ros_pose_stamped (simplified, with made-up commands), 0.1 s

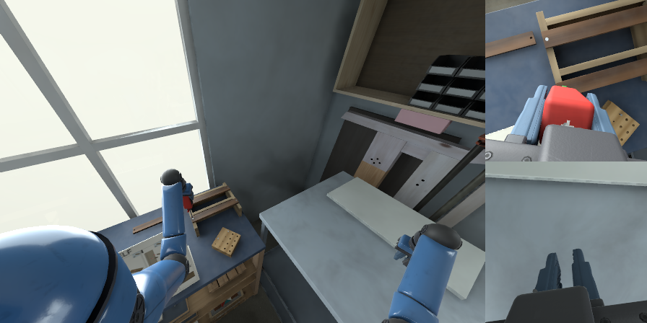R 594 -470 1083, 17 -10 -98, -45 -89 1, 18. L 539 492 1130, 34 14 -93, 40 -92 0, 46. Base. Head 20 37. Camera 108 26 1776, 76 28 -59, 34 -94 0
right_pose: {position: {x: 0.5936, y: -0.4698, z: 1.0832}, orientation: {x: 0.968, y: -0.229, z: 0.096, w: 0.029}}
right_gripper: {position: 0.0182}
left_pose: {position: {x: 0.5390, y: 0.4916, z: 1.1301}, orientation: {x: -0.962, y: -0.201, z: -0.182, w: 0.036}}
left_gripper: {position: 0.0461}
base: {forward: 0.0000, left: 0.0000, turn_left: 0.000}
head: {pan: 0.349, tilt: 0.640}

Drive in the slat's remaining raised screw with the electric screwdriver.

right_pose: {position: {x: 0.5959, y: -0.4677, z: 1.0828}, orientation: {x: 0.968, y: -0.229, z: 0.095, w: 0.031}}
left_pose: {position: {x: 0.5409, y: 0.4932, z: 1.1164}, orientation: {x: -0.964, y: -0.194, z: -0.181, w: 0.035}}
left_gripper: {position: 0.0363}
base: {forward: 0.0002, left: 0.0000, turn_left: 0.000}
